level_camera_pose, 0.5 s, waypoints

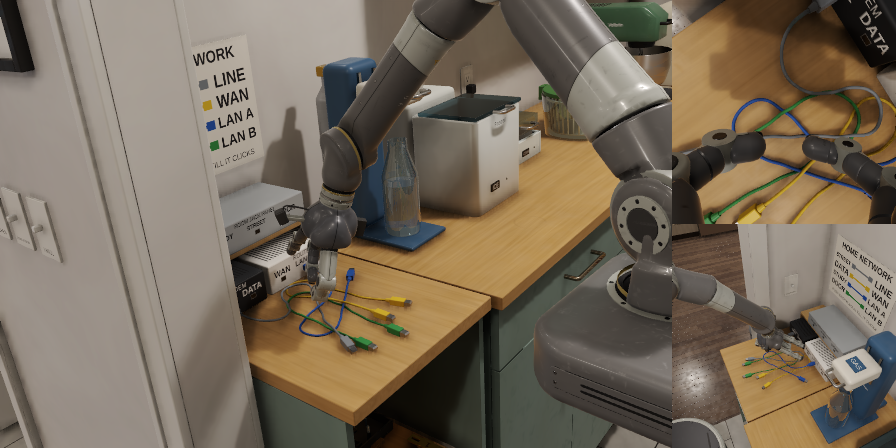R -103 592 1125, -33 95 1, -17 -7 98, 31, tips 0 -28 158, 30 124 157, 0 26 160, -30 125 157. Base. Camera 662, -4 38 92, 99 10 0
R474648531467595501483493598031t500500500i500500500m500500500r500500500 B500500500

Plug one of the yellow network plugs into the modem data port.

R483650532472595484432493573031i500501499m500499500
